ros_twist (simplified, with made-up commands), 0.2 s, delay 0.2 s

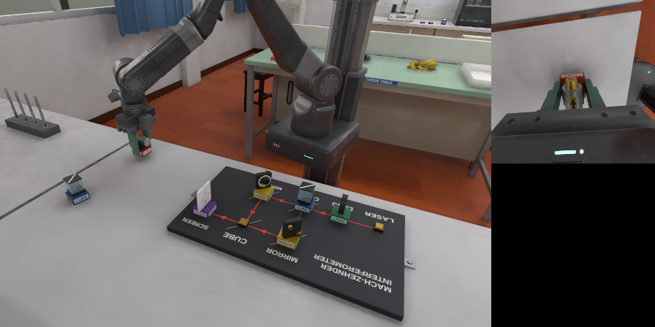R 552 -321 32, 0 0 -100, -98 -19 0, 40. Camera 1005 408 486, -68 -50 -53, -61 79 3

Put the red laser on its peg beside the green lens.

twist: {linear: {x: -0.039, y: 0.195, z: 0.121}, angular: {x: 0.00, y: 0.00, z: 0.00}}
gripper: {position: 0.034}
